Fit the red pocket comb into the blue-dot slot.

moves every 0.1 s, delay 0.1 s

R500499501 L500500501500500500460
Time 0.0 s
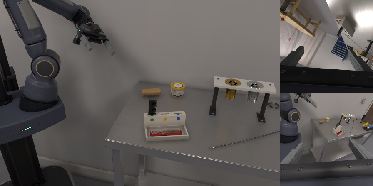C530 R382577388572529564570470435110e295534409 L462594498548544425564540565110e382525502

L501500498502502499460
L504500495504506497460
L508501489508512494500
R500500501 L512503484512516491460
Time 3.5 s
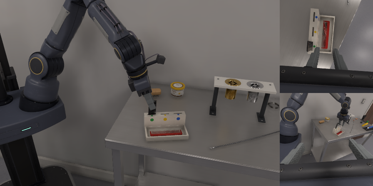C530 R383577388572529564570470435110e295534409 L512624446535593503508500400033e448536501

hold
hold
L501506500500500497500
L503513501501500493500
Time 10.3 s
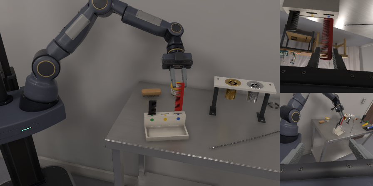C530 R383577388571529564570470435110e295534409 L538614461506564423600500508030e461550520

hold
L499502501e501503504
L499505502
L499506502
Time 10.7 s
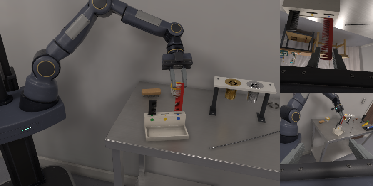C530 R383577388572529564570470435110e295534409 L538615461506564423600500508030e462551521

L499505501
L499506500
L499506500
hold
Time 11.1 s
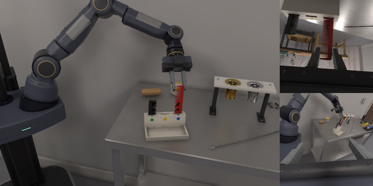C530 R383577388572529564570470435110e295534409 L538618461506564423600500508026e463552521

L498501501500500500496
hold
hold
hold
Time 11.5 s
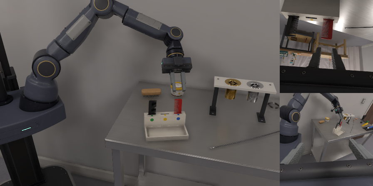C530 R383577388572529564570470435110e295534409 L538619461506564423600500508022e463552521

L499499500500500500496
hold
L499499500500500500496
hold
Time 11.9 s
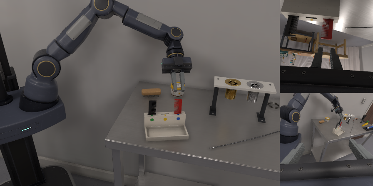C530 R383577388572529564570470435110e295534409 L538619461506564423600500508014e463552521

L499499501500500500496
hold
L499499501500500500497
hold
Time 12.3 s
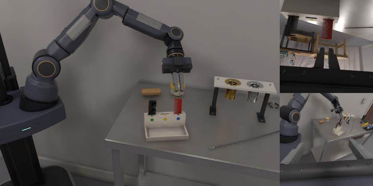C530 R383577388572529564570470435110e295534409 L538619461506564423600501508003e463553521

L498498500500500500540
L498493502500500500540
L498487504500500499540
L499477507500500499540
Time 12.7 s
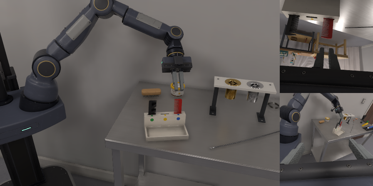C530 R383577388571529564570470435110e295534409 L537616462506564423600500508032e462552521

L498469509500500500540
L498467510500500500536
L498471509
L498482505
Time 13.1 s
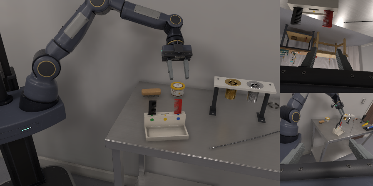C530 R383577388572529564570470435110e295534409 L537605466506564424600500508062e458548521

L499492502
hold
hold
hold
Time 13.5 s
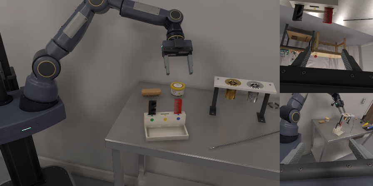C530 R383577388572529564570470435110e295534409 L537603466506564423600500508075e458547521

hold
hold
hold
hold
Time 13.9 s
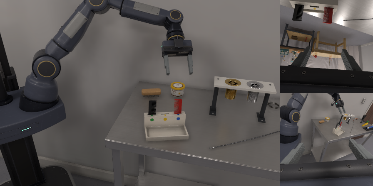C530 R383577388572529564570470435110e295534409 L537603466506564423600500508075e458547521

hold
hold
hold
hold
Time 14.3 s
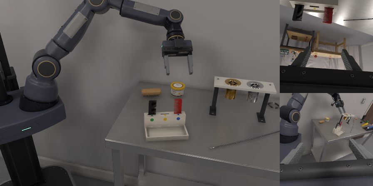C530 R383577388572529564570470435110e295534409 L537603466506564423600500508075e458547521

done
